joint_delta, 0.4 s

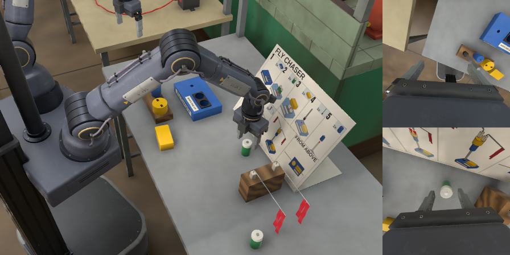R joints 24 41 -10 80 -13 49 -24, 482 -470 69, 1 0 -100, 0 -100 0, 58. L joints -19 27 0 93 -21 67 28, 463 122 243, 0 0 -100, 0 -100 0, 110. Torso joints 497. Base. Camera -291 -984 1109, 48 49 -73, 72 -69 1

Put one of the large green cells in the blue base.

R505516500499501485499460 B500500500
